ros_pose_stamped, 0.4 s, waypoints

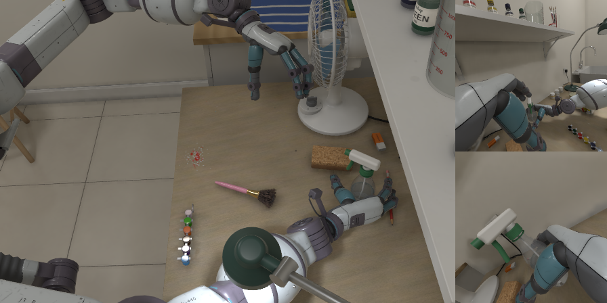R 1031 153 60, 16 93 -32, 98 -18 -3, 110, tips 22 -8 153, 30 123 155, 5 123 155. L 828 255 291, 9 -56 -82, -82 43 -38, 106, tips 21 5 154, 30 -121 155, 6 -121 154. Camera 771 -617 1062, -6 67 -74, 100 0 -7
right_pose: {position: {x: 1.0307, y: 0.1534, z: 0.0600}, orientation: {x: -0.631, y: -0.514, z: -0.440, w: 0.380}}
right_gripper: {position: 0.1104}
right_thumb: {thumb_x: 0.0217, thumb_y: -0.0076, thumb_z: 0.1533}
right_index: {index_x: 0.0299, index_y: 0.1232, index_z: 0.1547}
right_middle: {middle_x: 0.0054, middle_y: 0.1232, middle_z: 0.1546}
left_pose: {position: {x: 0.8282, y: 0.2550, z: 0.2908}, orientation: {x: 0.454, y: -0.840, z: 0.280, w: 0.099}}
left_gripper: {position: 0.1057}
left_thumb: {thumb_x: 0.0215, thumb_y: 0.0052, thumb_z: 0.1535}
left_index: {index_x: 0.0300, index_y: -0.1208, index_z: 0.1546}
left_middle: {middle_x: 0.0060, middle_y: -0.1210, middle_z: 0.1543}

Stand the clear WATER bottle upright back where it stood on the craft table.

right_pose: {position: {x: 1.0199, y: 0.0899, z: 0.1000}, orientation: {x: -0.652, y: -0.531, z: -0.412, w: 0.352}}
right_gripper: {position: 0.1106}
right_thumb: {thumb_x: 0.0219, thumb_y: -0.0077, thumb_z: 0.1533}
right_index: {index_x: 0.0300, index_y: 0.1232, index_z: 0.1546}
right_middle: {middle_x: 0.0055, middle_y: 0.1228, middle_z: 0.1545}
left_pose: {position: {x: 0.8282, y: 0.2553, z: 0.2907}, orientation: {x: 0.454, y: -0.840, z: 0.280, w: 0.099}}
left_thumb: {thumb_x: 0.0209, thumb_y: 0.0044, thumb_z: 0.1528}
left_index: {index_x: 0.0301, index_y: -0.1207, index_z: 0.1546}
left_middle: {middle_x: 0.0061, middle_y: -0.1211, middle_z: 0.1542}
